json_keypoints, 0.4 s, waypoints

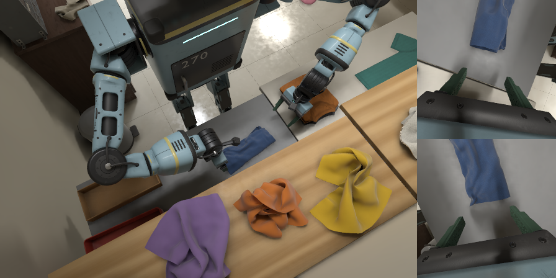R 331 -104 79, 0 14 -99, 100 -1 0, 95. L 303 220 76, -1 -38 -93, -99 -15 7, 80. Base. Camera 610 -234 1045, -35 13 -93, 47 88 -6
{"right": {"points": [330.6, -120.3, 197.7, 273.4, -103.2, 78.8, 388.4, -103.9, 79.0]}, "left": {"points": [304.5, 265.5, 186.6, 253.7, 212.7, 79.3, 352.0, 227.3, 71.8]}, "base": [0.0, 0.0, 0.000]}

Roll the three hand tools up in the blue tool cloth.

{"right": {"points": [318.4, -114.6, 197.4, 270.4, -87.3, 78.1, 374.8, -112.0, 78.7]}, "left": {"points": [289.7, 246.9, 188.7, 249.9, 191.5, 79.4, 337.6, 223.6, 71.4]}, "base": [0.1, 0.0, 0.000]}
